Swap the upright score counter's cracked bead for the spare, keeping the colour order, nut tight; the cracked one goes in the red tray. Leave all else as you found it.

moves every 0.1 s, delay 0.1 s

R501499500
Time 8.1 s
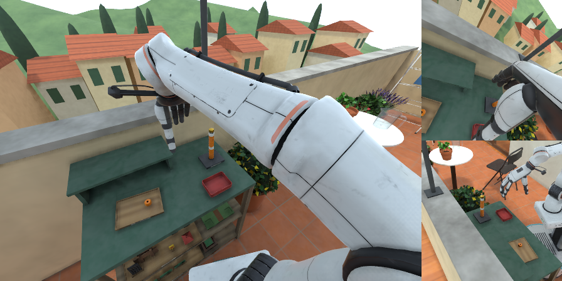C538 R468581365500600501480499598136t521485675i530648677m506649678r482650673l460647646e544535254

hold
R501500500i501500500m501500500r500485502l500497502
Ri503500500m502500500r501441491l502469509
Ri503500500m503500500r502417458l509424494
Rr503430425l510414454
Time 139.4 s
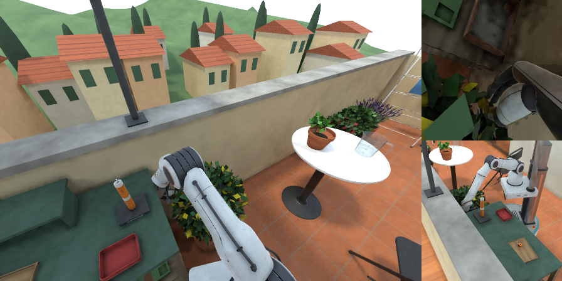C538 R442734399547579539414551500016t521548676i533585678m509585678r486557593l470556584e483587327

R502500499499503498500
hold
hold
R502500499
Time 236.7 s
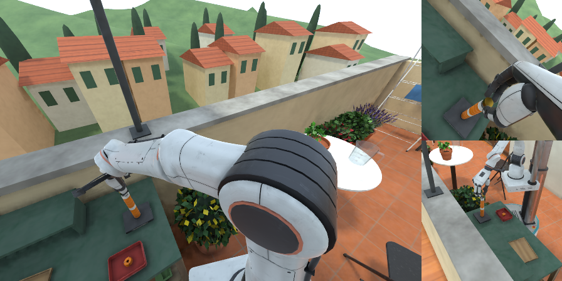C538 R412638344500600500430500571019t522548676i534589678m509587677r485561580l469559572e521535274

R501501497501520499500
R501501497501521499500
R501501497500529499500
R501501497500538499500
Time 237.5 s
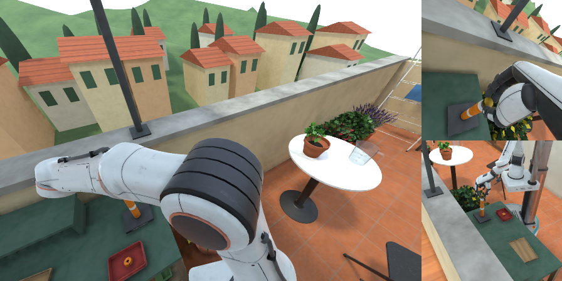C538 R412638343499600500521500598019t522548676i534589678m509587677r485561580l469559572e505540276

R499500498499548498500
R499500499499547499500
R500500499499547499500
R500500500499543499500
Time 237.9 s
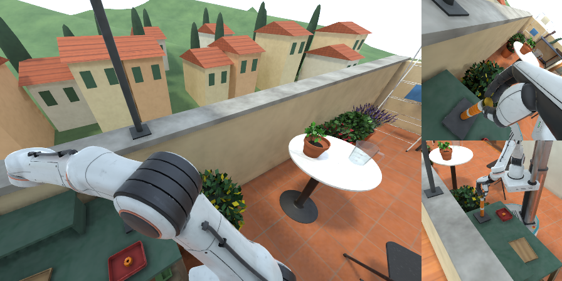C538 R411638343499600501580500560019t523547676i534589678m509587677r485561580l469559572e485552283

R500501500499538499500t500508498i498491497
R500500500499535499500
R500500500499524500500
hold
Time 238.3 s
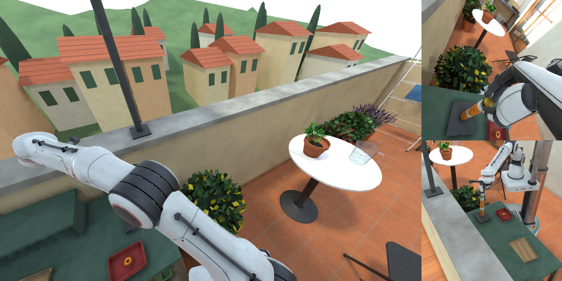C538 R411638344500600500600500509019t522547676i534588678m509587677r485561580l469559572e473566292

R501500498
R501500498500500500500
hold
Rt501507498i499493498m500497499
R501500498500499500500t500503499i500497499m500499500
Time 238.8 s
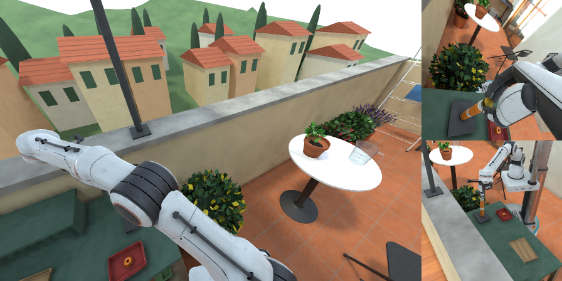C538 R411639344500600500600500505019t521547676i534588678m509587677r485561580l469559572e472568294

R501500499500498500500t500499500i500501500m500501500
R501500499500498500500t500499500
Rt500498500i499502500m500502500
Rt500498500i500502500m500503500
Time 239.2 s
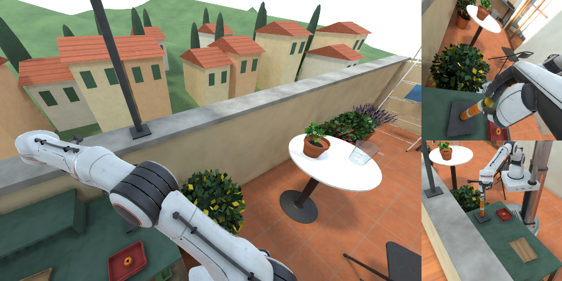C538 R411639344500600500600500507022t521546676i534590678m509588677r485561580l469559572e472568294

R501499499500499500500t500495500i500504500m500505500r500500501l500500501
R502499499500487500500t500494500i500505500m500506500r500500504l500499502
R502499499500472500500i500503500r500499506l501497507
R502498498500464501500r500498505l501498504
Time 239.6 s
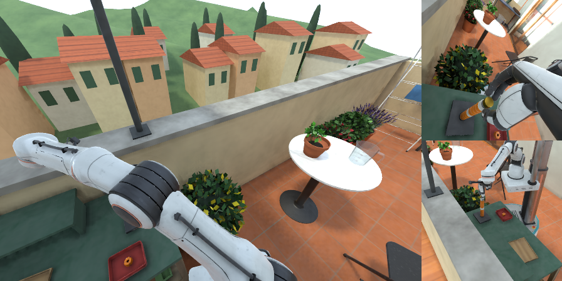C538 R411639344501600500598499521033t521540676i534595678m509594677r485561582l468559574e473566292

R502497498500460501500t500499501m500501501r500497508l501498507
R503497499500457501500t500499501l501499506
R503498499500454501500r500498505l501499506
R503498500501453501500r500500503
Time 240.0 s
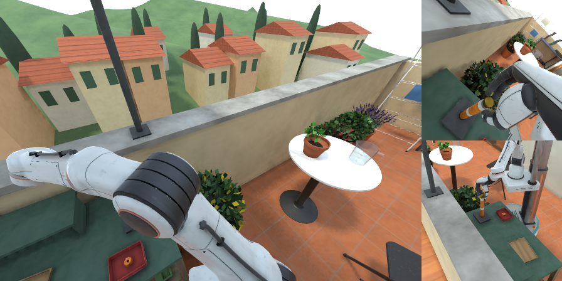C538 R411639344501600499568501573036t521538677i534595678m509596678r486558591l469556583e485552284

R503498499501453501500r500500502
R502498499500453501500
R503498500500453502500
R503497500500456502500
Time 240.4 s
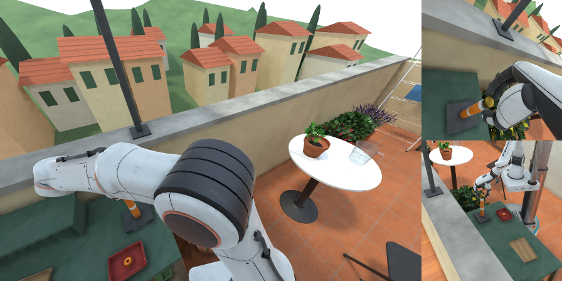C538 R411639344502600499503501600036t521538677i534595678m509596678r486557593l470555585e503541277

R503497500500460502500
R502498500500464502500
R502498501500471503500
R502498501500478503500
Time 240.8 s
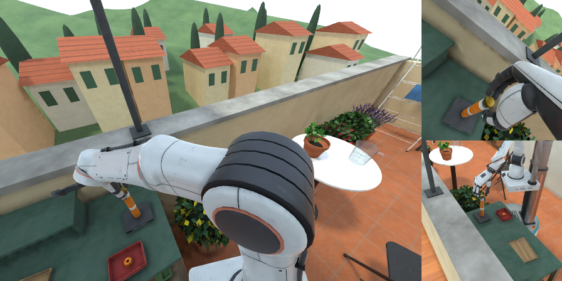C538 R412639344502600500448501585036t521538677i534595678m509595678r486557593l470555585e516536275

R502498501500481502500
R502499501500481501500
R501498501500482501500
R501498502500482501500
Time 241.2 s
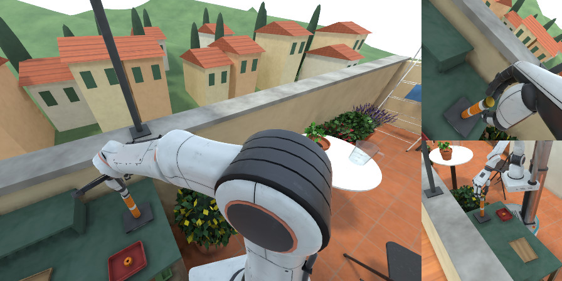C538 R412639344501600500425501566036t521538677i534595678m509595678r486557593l470555585e520535275

R502498502499482501500
R502499501499481501500
R501499501499481501500
R501499501499482501500
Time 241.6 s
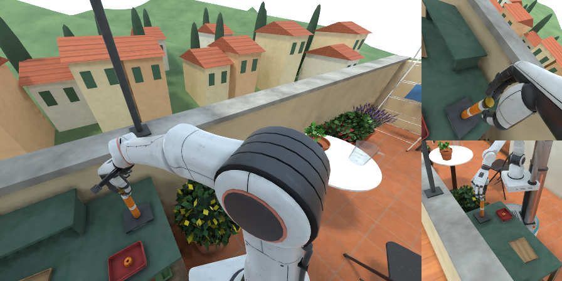C538 R412639344501600500410501543036t521538677i534595678m509595678r486557593l470555585e520536276

R501498501499482501500
R501499501499480501500
R501499500499476501500
R501499501499472501500
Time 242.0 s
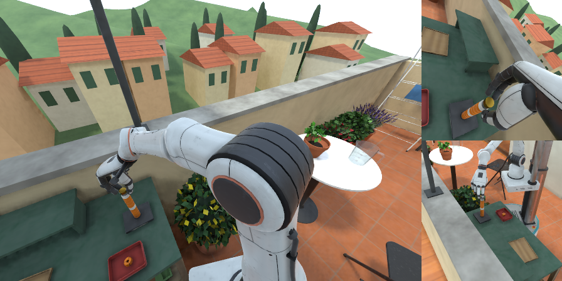C538 R412639344501600500401501515036t521538677i534595678m509595678r486557593l470555585e518537280

R500499501499471501500
R500499501499466501500
R501499501499460500500
R501500501499456500500
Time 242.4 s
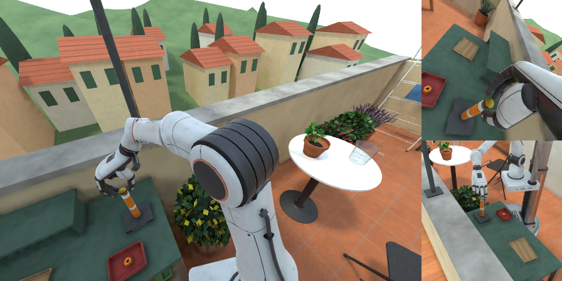C538 R412639344500600501406500466036t521538677i534595678m509595678r486557593l470555585e512540289

R500500501498454500500
R500500500498453499500t500503500i500498500m500497500
R500500500498455499500t500509500i500492500m500491500
R500500500499458499500t500511500i500488500m500488500
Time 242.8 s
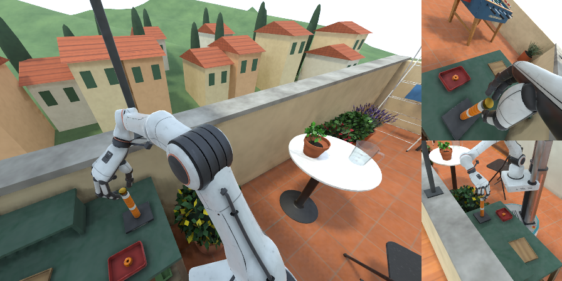C538 R412639344499600501449500414033t521540677i534594678m509594678r486557593l470555585e498551303

R500500500499465498500t501505499i500498500m500498499l501500499
R500500499499481498500t500501499i500499499m500498499l501500500
Rt500507498i499497499m499497499r500500499l500500499
Rt500512497i499492498m499493498r500500496l500500496
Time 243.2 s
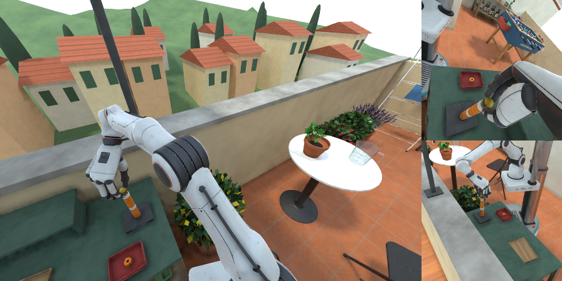C538 R411639345498600500487500401022t522545677i534589678m509587678r486557593l470555584e488563309

Rt501516496i498491498m499492497l501501496
R502500499500500499500m500493497r500500496l502501496
R502499499500506499500r500501496l501501496
R502499499500522500500r500501496
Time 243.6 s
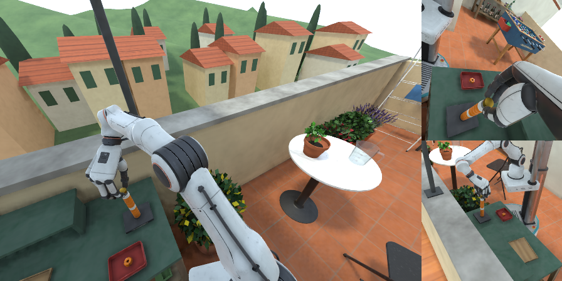C538 R411639345500600500486500401018t521547677i533587678m509585677r486557589l470556580e487563309

R503499499500536500500r500501496l500501497
R503499499500544500500r500501496l500501497
R503499499501547501500
R503499499502548502500i499493498r500501496l500501497
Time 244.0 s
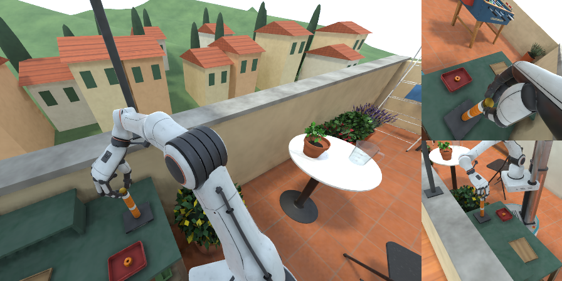C538 R411639345502600499437501422018t520547676i533587678m509585677r486558583l470558575e496553304

R503499499502548502500
R503499499501545501500
R503499498501539501500t504515496r499502499l500501499
R503499498502535501500
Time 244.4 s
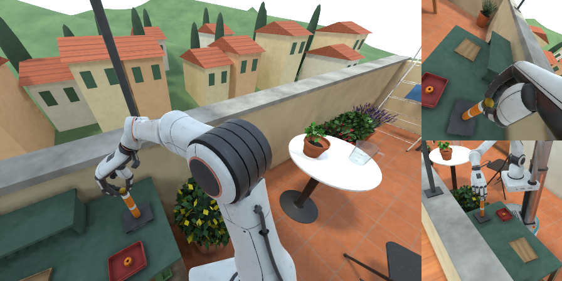C538 R412639345502600498402501480018t520547676i534587678m509585677r486559580l469559573e510541291

R503499498502530501500
R503500498502524501500
R502500498502521500500
R502500498501521500500
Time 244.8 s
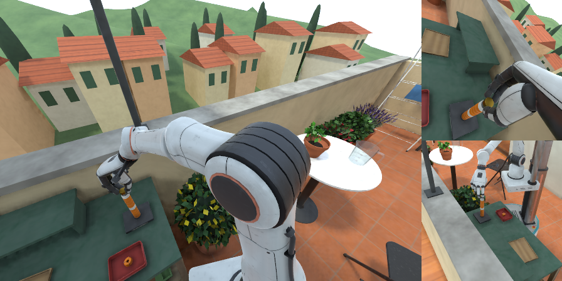C538 R412639344500600499402500522018t520547676i534587678m509586678r486560580l469560572e517537281

R502500498501520500500
R502500498501519500500
R502500498501519499500
R502500498501519499500
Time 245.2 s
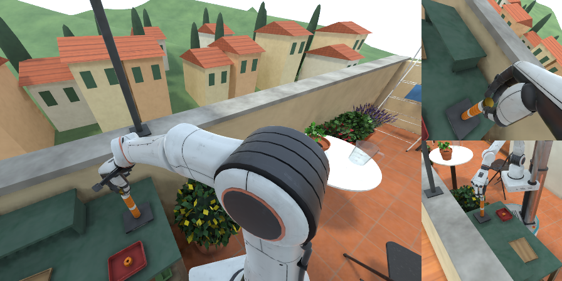C538 R412639344500600499413500550018t520547676i534588678m509586678r486560580l469560572e520536277

R502500498501519499500
R502500498501518499500
R501500498501519499500
R501500498501522499500
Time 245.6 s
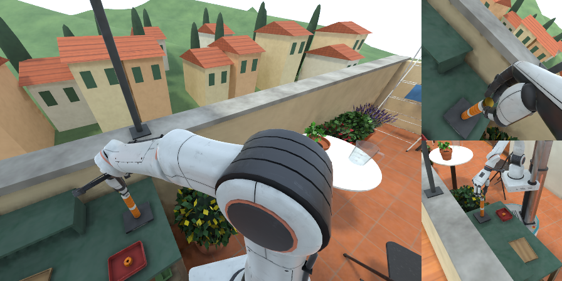C538 R412639344500600499430500572018t521548676i534588678m509586678r486560580l469560572e520535275

R501500498501524499500
R501500498501525499500
R501500499500529499500
R501500499500538499500
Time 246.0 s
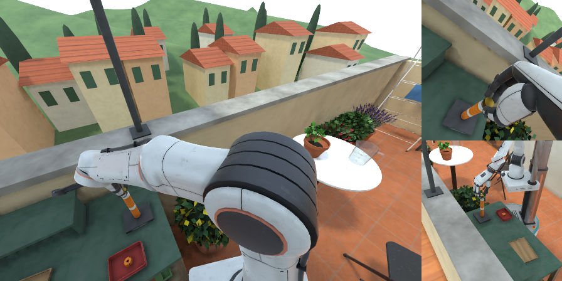C538 R412639344500600500461500592018t521548676i534588678m509586678r486560580l469560572e517536274

R501500499501545499500
R500500499501547498500
R500500499500548498500
R500500500500548498500
